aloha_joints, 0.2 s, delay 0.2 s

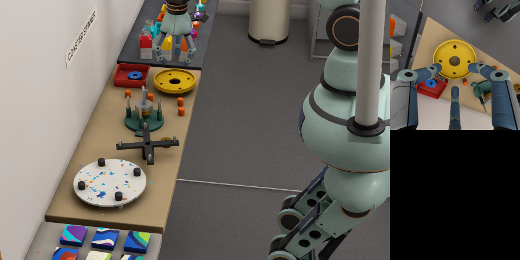R joints 10 31 105 3 37 -112, 474 -83 907, 1 1 -100, -16 99 1, 59, tips 0 -37 146, 32 18 146, -32 19 146. Torso joints 291. Base. Camera -41 1542 1840, 22 -79 -57, -96 -28 2
[0.174, 0.541, 1.832, 0.055, 0.639, -1.948, 0.41, 0.000, -0.037, 0.146, 0.032, 0.018, 0.146, -0.032, 0.019, 0.146, 0.291, 0.000, 0.000, 0.000]

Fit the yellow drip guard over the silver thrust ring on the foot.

[0.170, 0.548, 1.829, 0.038, 0.635, -1.928, 0.53, 0.000, -0.049, 0.146, 0.043, 0.024, 0.146, -0.043, 0.025, 0.146, 0.291, 0.000, 0.000, 0.000]
